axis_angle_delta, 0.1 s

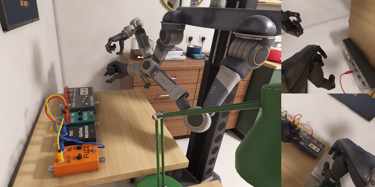R 323 -411 222, 27 15 -95, 96 -8 26, 14, tips 17 27 107, 17 68 107, 6 44 74, -10 40 66, -21 39 60. L 441 -245 152, 86 -29 -41, 27 96 -10, 37, tips 15 -11 113, 15 -83 115, 7 -43 74, -10 -41 65, -22 -39 60. Base. Camera 760 566 475, -50 -76 -42, -85 53 6

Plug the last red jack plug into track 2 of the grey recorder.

right position: 0.0 0.0 0.0; gripper: 1.4; thumb: 0.0 0.0 0.0; index: 0.0 0.0 0.0; middle: 0.0 0.0 0.0; ring: 0.0 0.0 0.0; little: 0.0 0.0 0.0
left position: -0.3 0.0 0.1; rotation: 0.31 0.61 -0.73 0.1; thumb: 0.0 0.0 0.0; index: 0.0 0.0 0.0; middle: 0.0 0.0 0.0; ring: 0.0 0.0 0.0; little: 0.0 0.0 0.0
base: 0.0 0.0 0.0
